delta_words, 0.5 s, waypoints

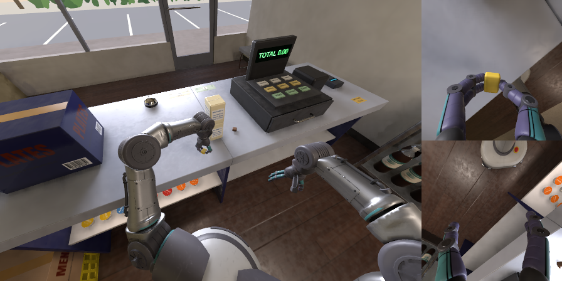R 255 463 196, 0 100 0, -92 0 38, 83, tips 0 -50 96, 8 49 97, -8 49 97. L -30 507 364, -3 100 2, 85 3 -52, 15, tips 0 13 95, 8 -13 96, -8 -13 96. Camera 563, 0 77 64, 100 0 0

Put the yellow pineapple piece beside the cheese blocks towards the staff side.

R right 0 L right 88 down 28 away 27 tipnear 1 cw 2 tipright 1 close 14t500487494i500512496m500510496
